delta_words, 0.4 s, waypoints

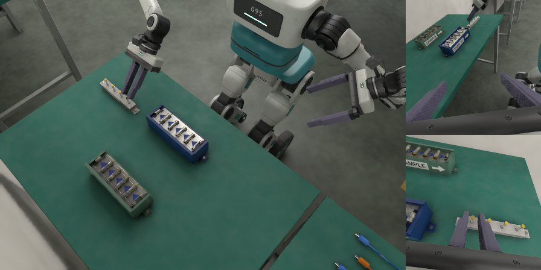R -270 875 700, -47 70 -54, -75 0 66, 22. L 329 783 575, -78 61 11, 19 6 98, 128. Base. Camera 1790, -1 86 52, 100 1 0

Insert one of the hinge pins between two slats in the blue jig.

R down 16 near 1 tipaway 0 L right 0 B500500500
